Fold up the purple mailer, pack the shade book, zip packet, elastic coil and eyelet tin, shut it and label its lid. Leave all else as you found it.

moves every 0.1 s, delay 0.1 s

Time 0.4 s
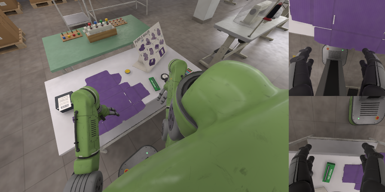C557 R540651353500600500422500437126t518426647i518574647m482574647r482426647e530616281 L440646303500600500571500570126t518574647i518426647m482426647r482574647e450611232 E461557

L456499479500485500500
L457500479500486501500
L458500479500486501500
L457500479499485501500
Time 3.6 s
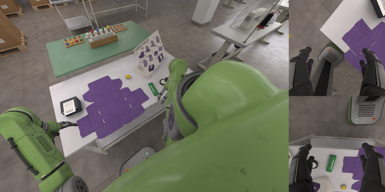C556 R541649354501600501422501437126t518426647i518574647m482574647r482426647e531615282 L393645282501600501522499597126t518574647i518426647m482426647r482574647e440610228 E461557

B518451498
B520448497
B519448497
B517453498
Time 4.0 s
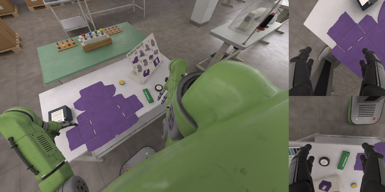C557 R540650352500600500422500437126t518426647i518574647m482574647r482426647e528615278 L392645281500600500522500597126t518574647i518426647m482426647r482574647e437609223 E461557

B514462498
B510473498
B505486499
hold
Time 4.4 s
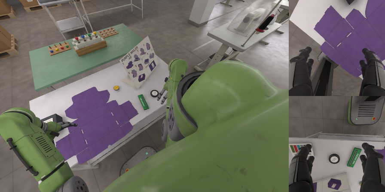C557 R540650351500600499422500437126t518426647i518574647m482574647r482426647e530615279 L392645280500600500522500597126t518574647i518426647m482426647r482574647e438609224 E461557

hold
hold
hold
hold
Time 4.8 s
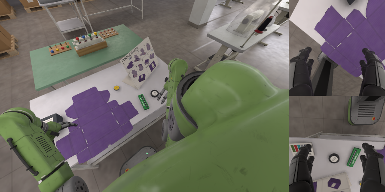C557 R541650353500600500422500437126t518426647i518574647m482574647r482426647e531615282 L392645281500600500522500597126t518574647i518426647m482426647r482574647e440610228 E461557

hold
hold
hold
hold
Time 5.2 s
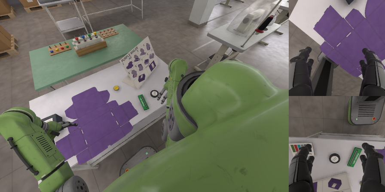C557 R541650352500600500422500437126t518426647i518574647m482574647r482426647e531615281 L392645281500600500522500597126t518574647i518426647m482426647r482574647e439609226 E461557

R483508502500503500500t500501500i500499500m500499500r500501500
R466518507500506500500t500507500i500494500m500494500r500506500e497514504
R460522509500508500500t500512500i500488500m500488500r500512500
R460522508500508500500t500511500i500489500m500489500r500511500e495509504
